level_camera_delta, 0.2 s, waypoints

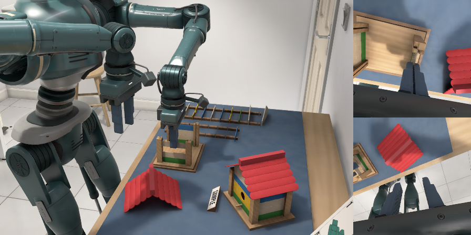R -130 433 855, 0 100 0, -39 0 -92, 40. L -13 585 1025, 0 100 0, -24 0 -97, 1. Base. Camera 1513, 0 44 90, 100 1 0

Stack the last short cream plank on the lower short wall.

R500500500 L500518500500501500499 B500500500
